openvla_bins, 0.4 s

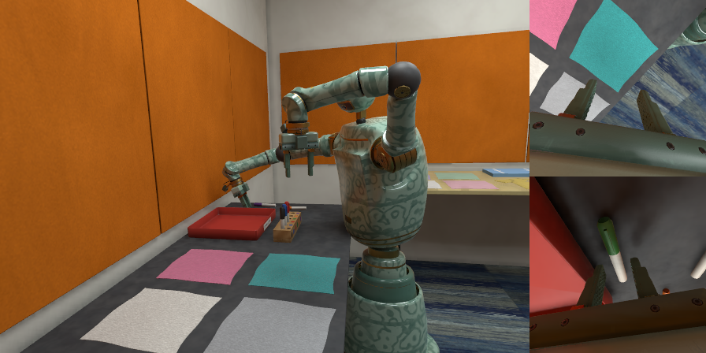R -88 156 1800, 41 91 7, 26 -19 95, 37. L 106 -12 1067, 5 98 19, 98 -8 16, 60. Base. Camera 493, -5 -98 -17

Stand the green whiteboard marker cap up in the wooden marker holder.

128 130 128 128 128 128 86 128 128 128 128 128 128 138 128 128 128
